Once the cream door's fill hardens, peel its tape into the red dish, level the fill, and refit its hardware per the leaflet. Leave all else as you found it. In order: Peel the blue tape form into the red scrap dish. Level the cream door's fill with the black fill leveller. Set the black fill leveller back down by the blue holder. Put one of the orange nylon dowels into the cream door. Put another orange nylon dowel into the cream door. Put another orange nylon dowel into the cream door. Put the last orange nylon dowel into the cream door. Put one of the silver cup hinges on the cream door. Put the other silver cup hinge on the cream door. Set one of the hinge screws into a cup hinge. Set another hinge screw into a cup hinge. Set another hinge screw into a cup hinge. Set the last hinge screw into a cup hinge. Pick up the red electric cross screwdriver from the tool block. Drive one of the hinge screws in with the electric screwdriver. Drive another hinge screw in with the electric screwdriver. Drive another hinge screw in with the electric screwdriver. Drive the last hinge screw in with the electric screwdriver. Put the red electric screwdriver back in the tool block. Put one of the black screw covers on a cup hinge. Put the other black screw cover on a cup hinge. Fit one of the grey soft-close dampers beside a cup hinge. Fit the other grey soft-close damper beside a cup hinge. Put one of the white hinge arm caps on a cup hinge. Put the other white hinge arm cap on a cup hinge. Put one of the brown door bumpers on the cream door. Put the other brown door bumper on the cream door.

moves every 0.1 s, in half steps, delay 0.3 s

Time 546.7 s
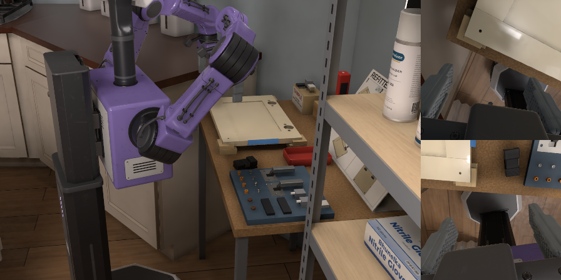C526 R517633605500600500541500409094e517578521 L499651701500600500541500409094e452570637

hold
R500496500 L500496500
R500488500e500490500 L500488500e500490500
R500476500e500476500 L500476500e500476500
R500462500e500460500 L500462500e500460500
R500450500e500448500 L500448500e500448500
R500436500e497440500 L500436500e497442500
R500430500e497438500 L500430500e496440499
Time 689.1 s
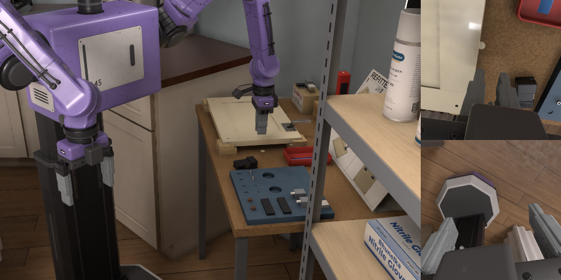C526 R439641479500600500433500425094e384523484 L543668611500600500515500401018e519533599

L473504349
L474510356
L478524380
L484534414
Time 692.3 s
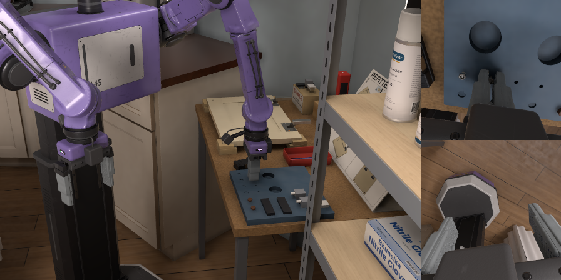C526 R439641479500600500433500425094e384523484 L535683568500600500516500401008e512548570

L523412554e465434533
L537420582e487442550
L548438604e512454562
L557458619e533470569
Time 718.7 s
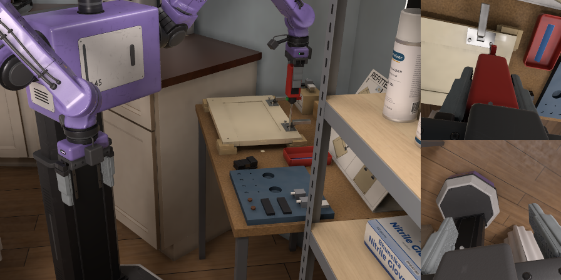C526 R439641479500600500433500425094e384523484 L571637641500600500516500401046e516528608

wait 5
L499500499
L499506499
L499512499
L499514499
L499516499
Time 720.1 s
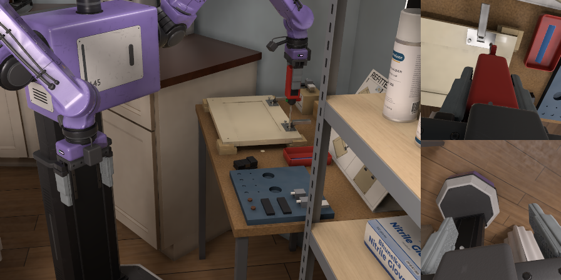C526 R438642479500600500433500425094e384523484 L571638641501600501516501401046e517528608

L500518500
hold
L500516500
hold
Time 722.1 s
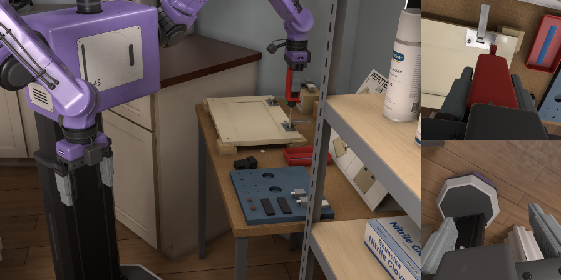C526 R439642479500600500433500425094e384523484 L571640641500600501516501401046e518529608

L500518500
hold
hold
hold
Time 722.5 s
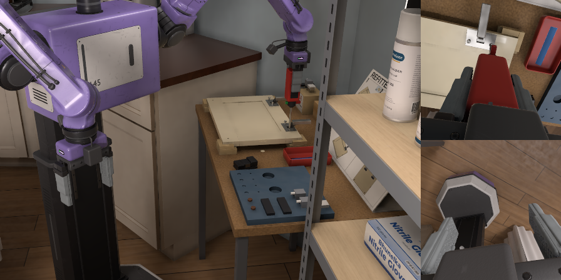C526 R438642479500600500433500425094e384523484 L571640641501600501518501402046e518529608

hold
hold
L500520500
hold
hold
L500518500
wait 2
L500516500499500501500
L500512500499498501500
L500510500
L500504500497498503500
L500486506
L499466516
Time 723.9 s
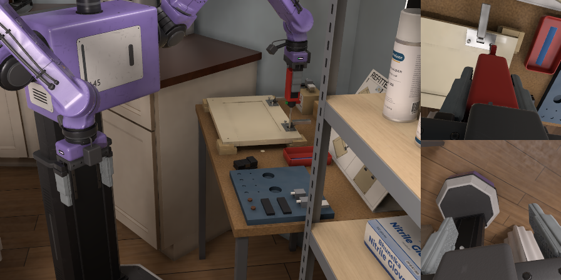C526 R439642479500600500433500425094e384523484 L571640641501600501518501402046e518529608

L497456542499502501500
L495456571500508500500
L493472581500510500500
L496486575499508501500
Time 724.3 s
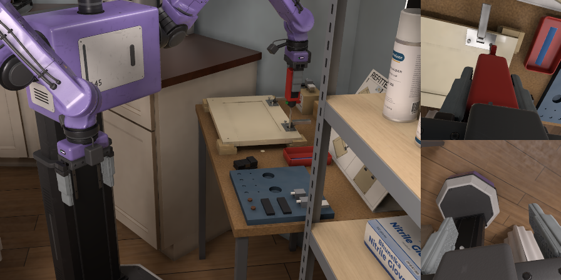C526 R439641479500600500433500425094e384524484 L571638642499600499519500402046e516528609

L499496552
hold
hold
hold
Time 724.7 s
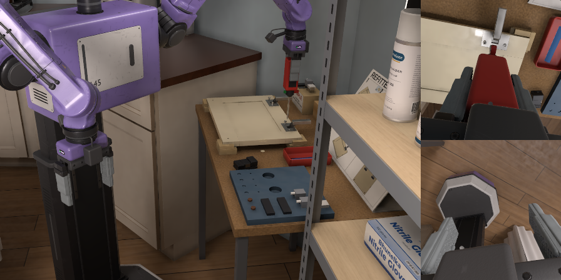C526 R439641479500600500433500425094e384523484 L571634654499600499515499401046e517528616

hold
hold
hold
hold
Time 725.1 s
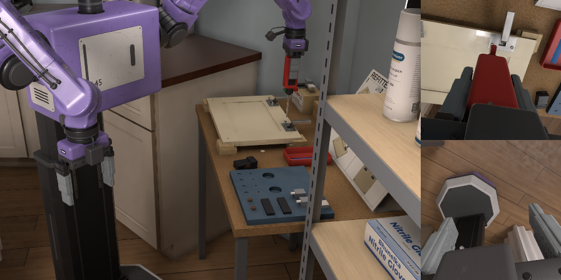C526 R439641479500600500433500425094e384523484 L570634656499600499514499401046e517528617

hold
L500498500
L500498500
hold
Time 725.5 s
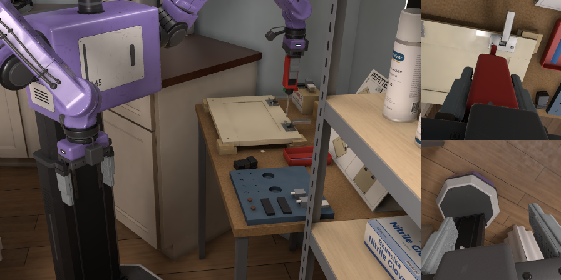C526 R439641479500600500433500425094e384523484 L571634656499600499514499401046e517528617

hold
hold
hold
L491502492501500499500
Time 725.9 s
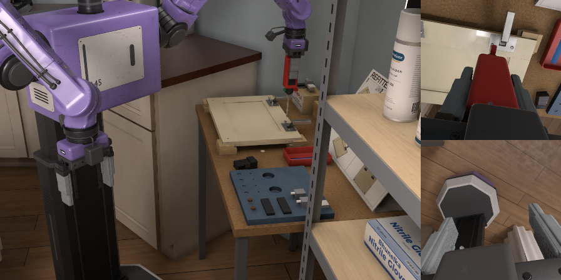C526 R439641479500600500433500425094e384523484 L571634656499600499514499401046e517528617

L487510487503498497500
L486516486
L491518492
L496514496
hold
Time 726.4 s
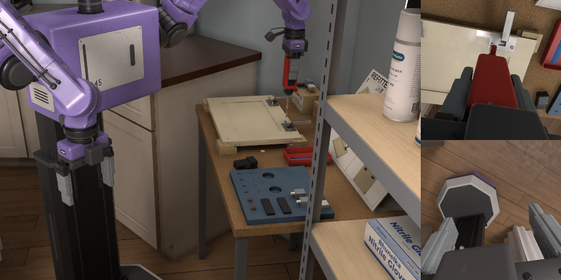C526 R439641479500600500433500425094e384523484 L570635655500600500515500401046e517528616

hold
hold
hold
L499502499
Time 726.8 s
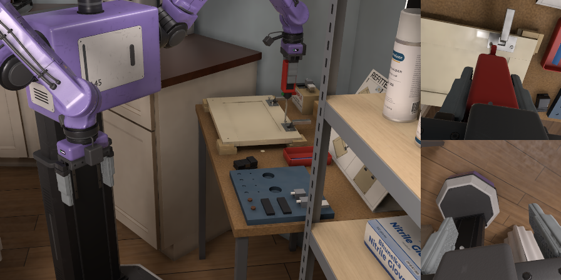C526 R439641479500600500433500425094e384523484 L569637654500600500515500401046e517528616

L499506499
L499512499
L499518499
hold
hold
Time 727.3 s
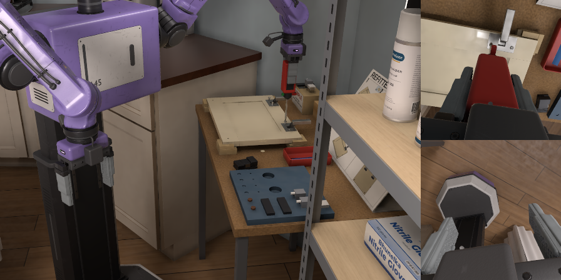C526 R439641479500600500433500425094e384523484 L569638654500600501515501401046e517528616

hold
hold
hold
L500518500
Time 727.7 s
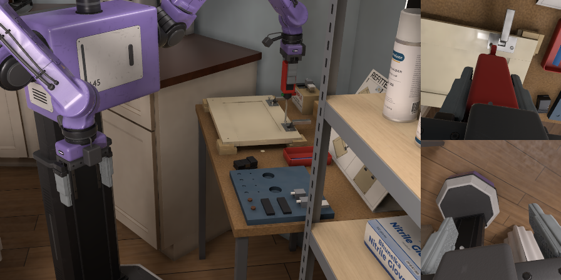C526 R438642479500600500433500425094e384523484 L569638654501600501515501401046e518528616

hold
hold
hold
L500518500
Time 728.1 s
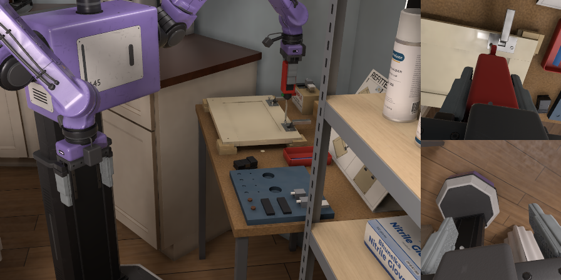C526 R438642479500600500433500425094e384523484 L569638654501600501515501401046e518529616

hold
hold
L499516501
L499516501
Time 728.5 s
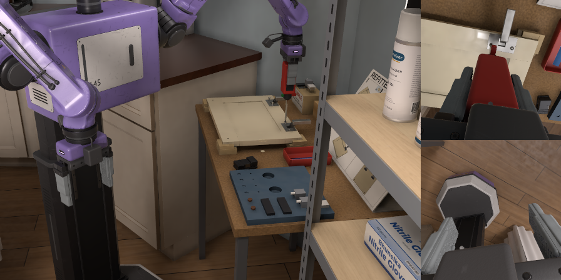C526 R439642479500600500433500425094e384523484 L569638654501600501515501401046e518529616

L500516500
L500518500
hold
hold
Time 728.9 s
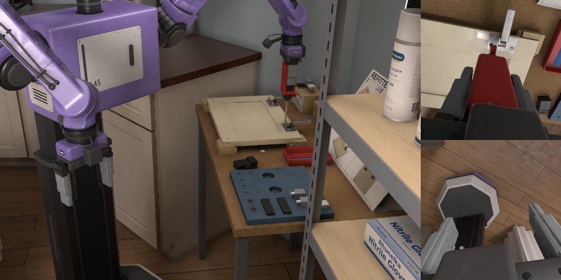C526 R439642479500600500433500425094e384523484 L569639654501600501515501401046e518529616

hold
L500516500
L500518500
hold
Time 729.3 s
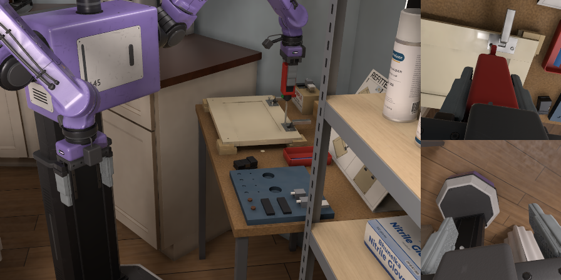C526 R439642479500600500433500425094e384523484 L569639654501600501515501401046e518529616

hold
hold
L499516501
L499518501
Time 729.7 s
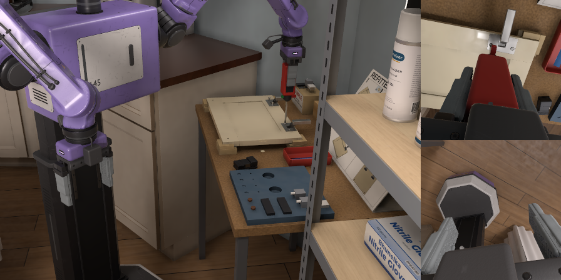C526 R438642479500600500433500425094e384523484 L569640654501600501515501401046e519529617

hold
hold
L500518500
hold
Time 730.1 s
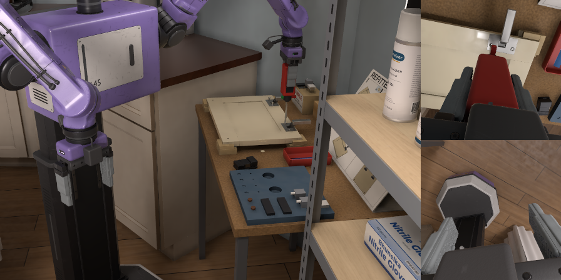C526 R439642479500600500433500425094e384523484 L569640654501600501516501401046e519529617

hold
hold
L500520500
hold
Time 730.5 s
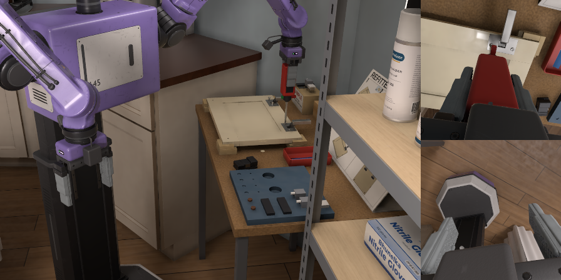C526 R438642479500600500433500425094e384523484 L569640654501600501517501401046e519529617

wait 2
L501516501499500501500
L501514501499496501500
L501510501
L500504503
L500486506
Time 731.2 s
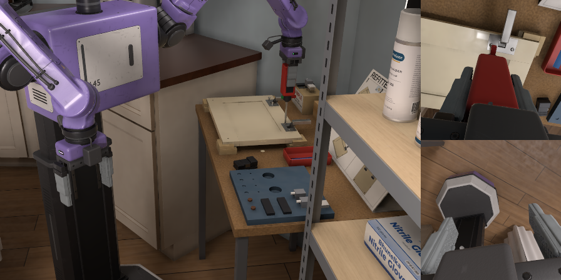C526 R438642479500600500433500425094e384523484 L569640654501600501517501402046e519529616

L497466517499500501500
L495458548
L488454583501502501500
L483470610500504500500
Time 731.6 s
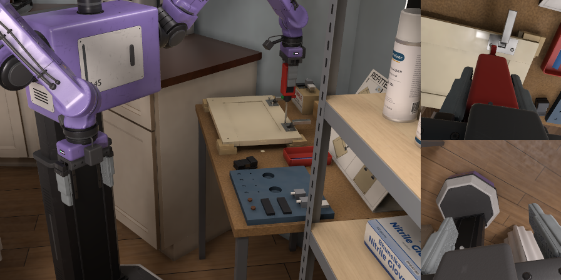C526 R439641479500600500433500425094e384524484 L569640655500600500519500402046e518529617

L483486627499504501500
L486496633499504501500e513524575
L485500634500504503500e521534564
L483498630501504501500e521538561
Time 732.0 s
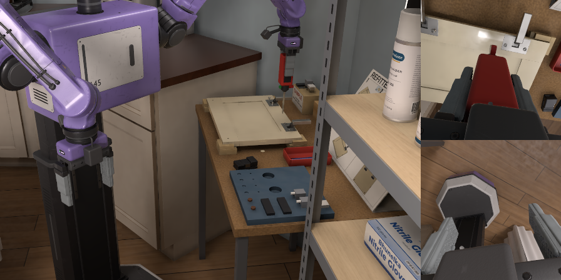C526 R439641479500600500433500425094e384523484 L567634668500600500517500401046e517529625

L482496623e524542555
L485496606501504499500e521540547
L488498586e517534537
L493500555
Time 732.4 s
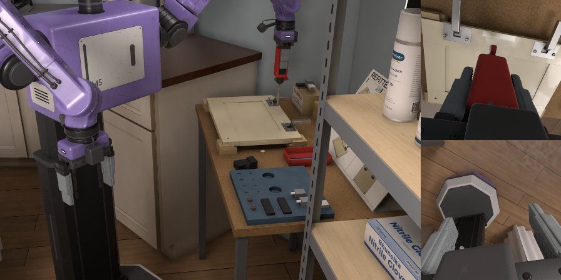C526 R439641479500600500433500425094e384524484 L565634689499600499515499401046e520534635

hold
L499498510
hold
hold
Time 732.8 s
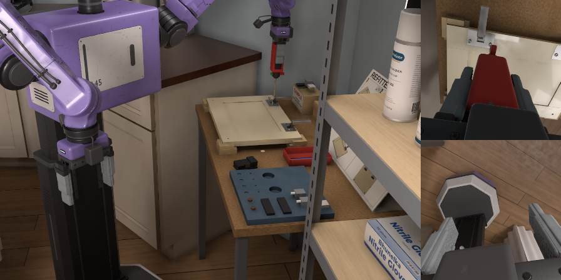C526 R439641479500600500433500425094e384524484 L564634700499600499514499401046e522538640

hold
L494502494500498500500
L489508489501496499500
L487514487
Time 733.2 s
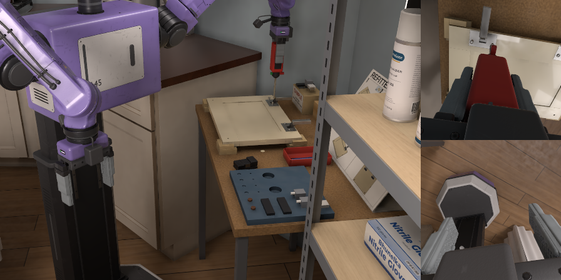C526 R439641479500600500433500425094e384524484 L564634700499600499514500401046e522539640

L490518490
L496514496
hold
hold
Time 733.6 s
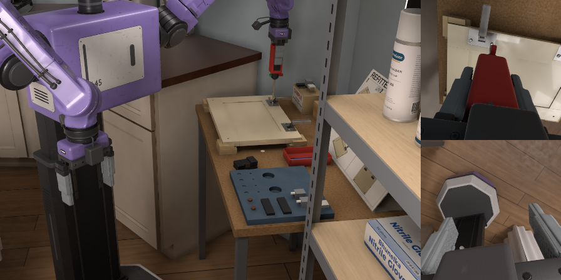C526 R439641479500600500433500425094e384524484 L563636699500600500515500401046e522538639

hold
L499498499
hold
hold
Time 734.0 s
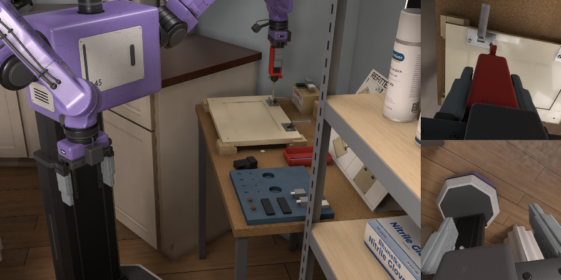C526 R439641479500600500433500425094e384524484 L563638698500600500515500401046e522538639

hold
L499500499
L499506499
L499512499
L497516500
L499518501
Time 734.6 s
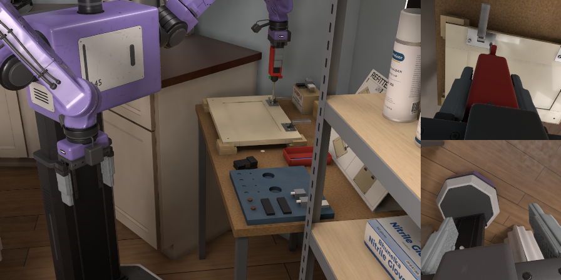C526 R439641479500600500433500425094e384524484 L563638698500600500515500401046e522538639

hold
hold
L501520501
hold
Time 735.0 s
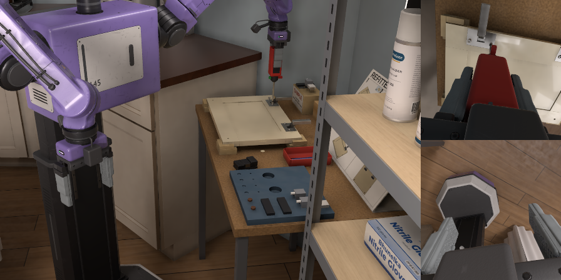C526 R438642478500600500433500425094e384523484 L562638698501600501515501401046e523539639

hold
hold
L499520501
hold
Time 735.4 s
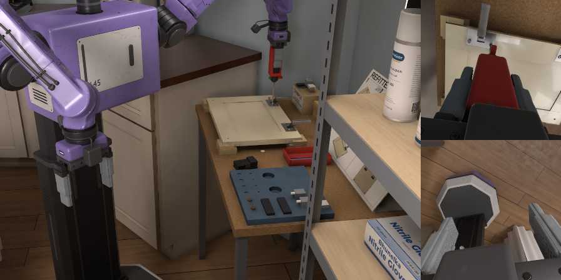C526 R438642478500600500433500425094e384524484 L562638698500600501515500401046e523539639

hold
hold
L501518501
L501518501
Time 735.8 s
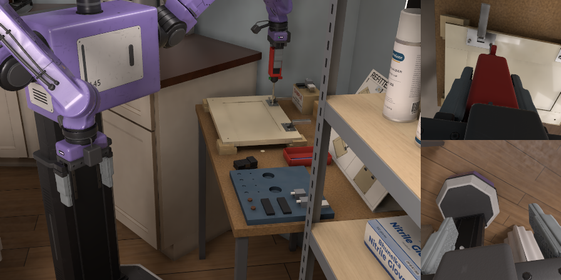C526 R439642479500600500433500425094e384524484 L562638698501600501515500401046e523539640

hold
L500518500
L499518501
L499518501
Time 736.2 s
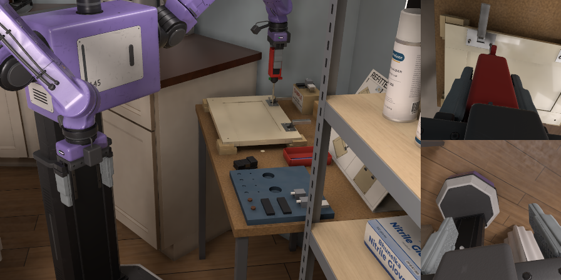C526 R439642479500600500433500425094e384524484 L562639698500600500515500401046e523539640

L499518501
hold
L500520500
hold
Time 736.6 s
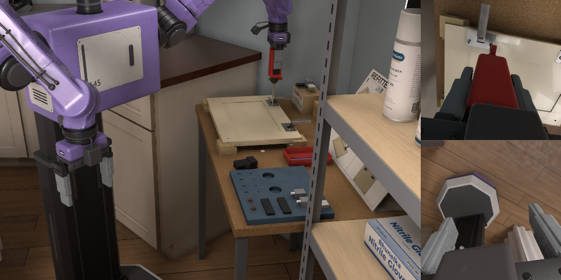C526 R439642479500600500433500425094e384524484 L562639698501600501515500401046e523539640

hold
hold
L500520503
hold
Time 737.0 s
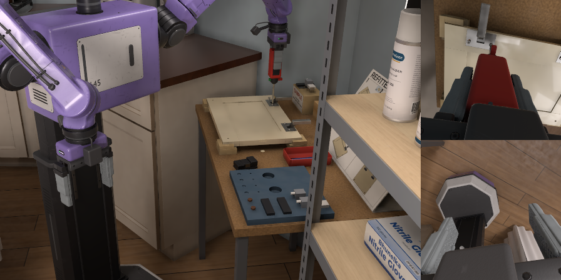C526 R439642479500600500433500425094e384524484 L562640698501600501515501401046e523539640

hold
L499520501
hold
hold
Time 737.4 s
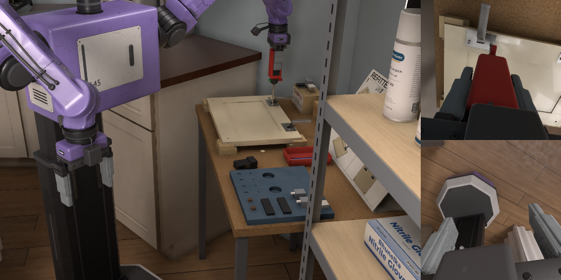C526 R439642479500600500433500425094e384524484 L562640698500600501516501401046e523540640

hold
hold
hold
hold
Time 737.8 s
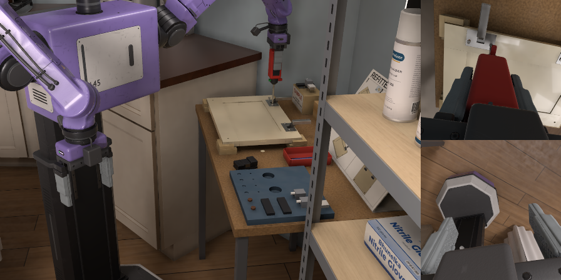C526 R438642478500600500433500425094e384524484 L562640698501600501517500401046e523540640

L501522501
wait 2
L500518500500500503500
L499516501500496503500
L499512501
L500506503
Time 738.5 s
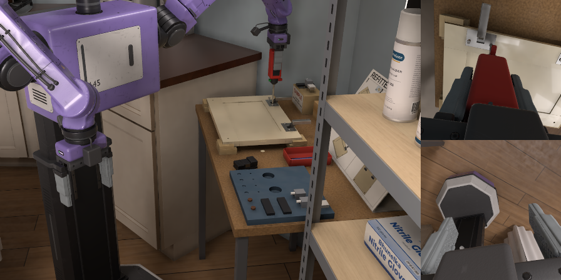C526 R438642478500600500433500425094e384524484 L562640698501600501517501401046e523540640

L499488507
L499470516
L497460542499502501500
L496454569500506503500e500518534
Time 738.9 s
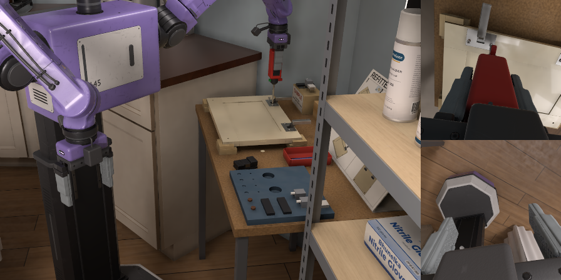C526 R439642479500600500433500425094e384524484 L562640698500600501518501402046e523540640

L493468578500508500500e507532541
L495486574499508501500e510538541
L499496552500506500500
hold
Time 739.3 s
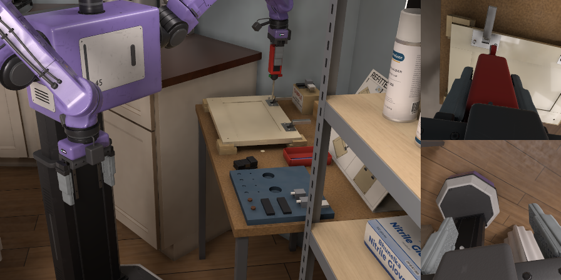C526 R439641479500600500433500425094e384524484 L562635704499600500517500402046e523541644

hold
hold
hold
hold
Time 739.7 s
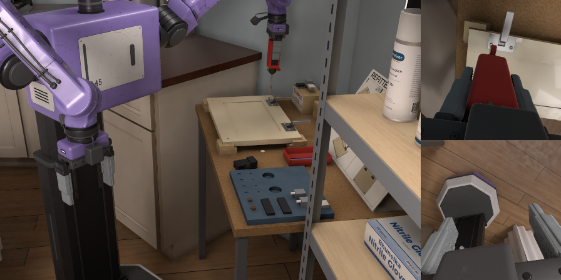C526 R439641479500600500433500425094e384523484 L562635713498600499514499401046e524545647

L493504496500498500500
L489510492501496499500
L487516490
L491516492
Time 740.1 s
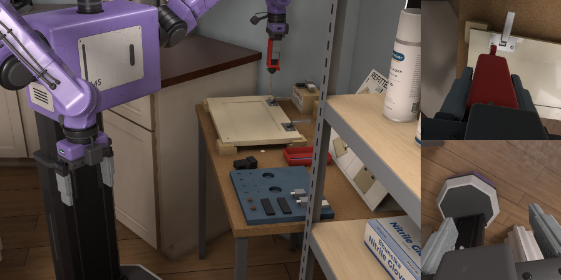C526 R439641479500600500433500425094e384523484 L562634713499600500514500401046e524544647

L494514494
hold
hold
hold
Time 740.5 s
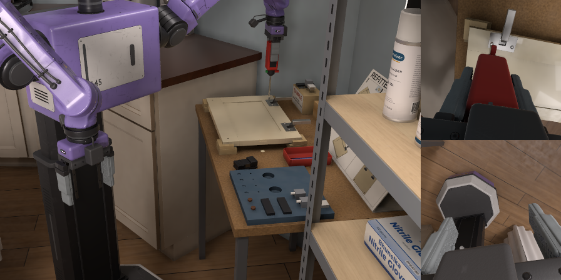C526 R439641479500600500433500425094e384523484 L560637711499600500516500401046e524544646

hold
L497502500
L497508500
L499512501
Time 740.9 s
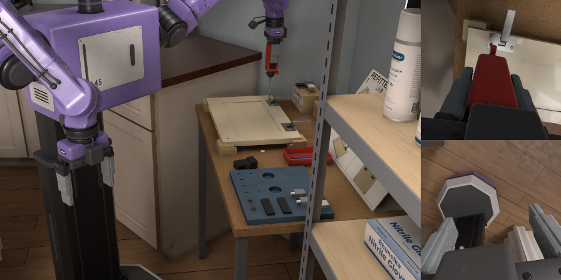C526 R439641479500600500433500425094e384523484 L560638711500600500516500401046e524544646

L499514501
L500516500
L500518500499500501500
hold
L499518501
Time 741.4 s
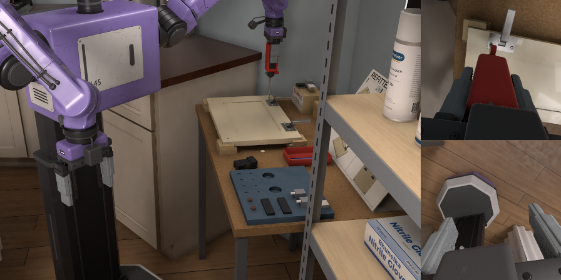C526 R439642479500600500433500425094e384523484 L560638711500600500516500401046e524544647

hold
L499518501
L500520500
hold
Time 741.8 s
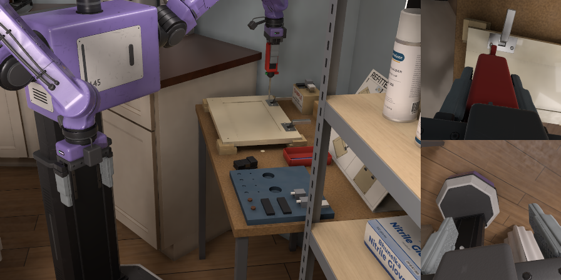C526 R439642479500600500433500425094e384523484 L560638711500600500516500401046e524544647

hold
hold
L499518501
L499520501
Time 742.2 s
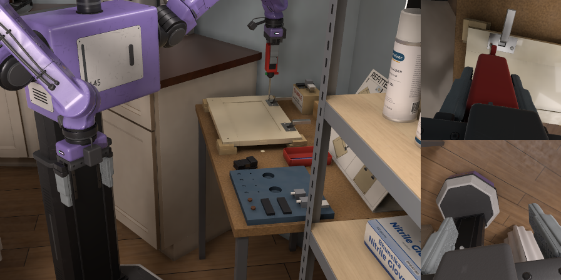C526 R439642479500600500433500425094e384523484 L560638711500600501516500401046e524545647

hold
hold
L500518500
L500518500
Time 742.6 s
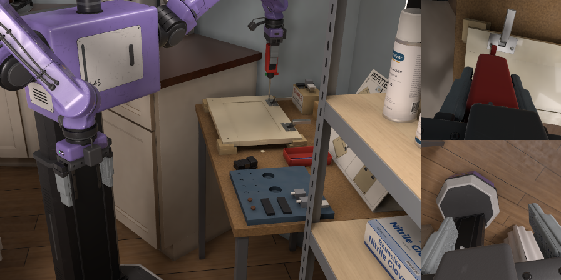C526 R439642479500600500433500425094e384523484 L560639711501600500516500401046e524545647

L500520500
hold
hold
hold
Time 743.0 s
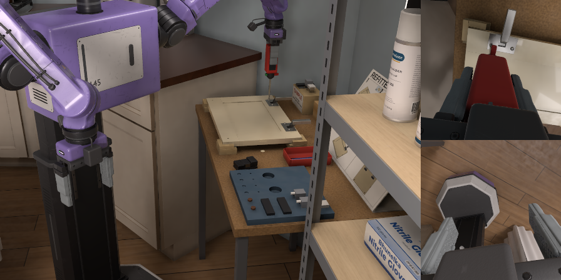C526 R439642479500600500433500425094e384523484 L560639711500600500516500401046e524545647

L499520501
hold
hold
L500518500
